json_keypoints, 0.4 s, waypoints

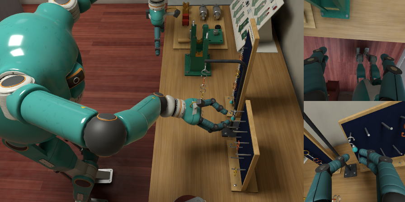R 663 -137 166, 93 8 -36, -1 -97 -26, 23, tips 0 -21 145, 12 19 147, -12 19 147. L 434 200 229, 0 0 -100, 0 -100 0, 126, tips 0 75 145, 12 -74 147, -12 -74 147. Base. Camera 514 -759 940, -9 66 -74, 100 7 -6
{"right": {"points": [551.6, -146.8, 208.7, 663.6, -116.3, 171.5, 663.0, -157.6, 160.5], "thumb": [0.0, -20.5, 145.4], "index": [11.5, 19.5, 146.9], "middle": [-11.5, 19.3, 146.5]}, "left": {"points": [434.0, 200.4, 348.8, 434.0, 127.3, 228.8, 434.0, 273.4, 228.8], "thumb": [0.0, 75.1, 145.4], "index": [11.5, -74.1, 146.5], "middle": [-11.5, -74.1, 146.5]}, "base": [0.0, 0.0, 0.000]}

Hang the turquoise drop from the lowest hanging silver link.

{"right": {"points": [575.1, -144.4, 208.5, 687.8, -116.4, 171.2, 686.3, -158.0, 160.4], "index": [11.5, 20.3, 147.0], "middle": [-11.5, 19.2, 146.6]}, "left": {"points": [434.1, 200.4, 348.7, 434.1, 127.3, 228.7, 434.1, 273.4, 228.7]}, "base": [0.2, -0.1, 0.000]}
